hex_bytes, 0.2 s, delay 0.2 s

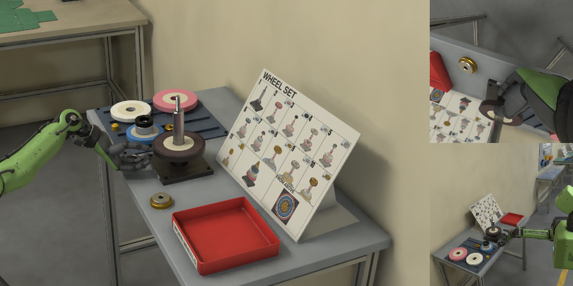R -176 861 1404, 100 -5 8, 5 100 6, 26, tips 15 26 124, 21 67 125, 4 68 125, -12 68 122. Base. Camera 930, 1 50 86, 100 -2 0

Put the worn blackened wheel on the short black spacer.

7F58138C28008287FEBA8800800800800800800800800800800800800800800800
